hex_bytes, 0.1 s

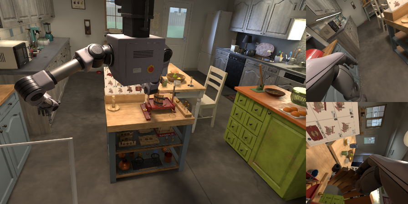R 29 534 1756, 76 62 16, -9 -15 98, 3, tips 16 38 123, 21 57 126, 5 54 125, -11 49 121, -29 51 110. L -668 702 1094, 0 100 0, 54 0 -84, 96, tips 15 12 123, 26 -105 124, 5 -106 125, -16 -106 122, -40 -102 103. Base. Camera 1653, 3 43 90, 100 -7 0

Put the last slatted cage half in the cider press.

800800800800800800FFF8008008008008008008008008008008008008008008008008008008008008000008008008008008008008008008008008008008008008008317AB787
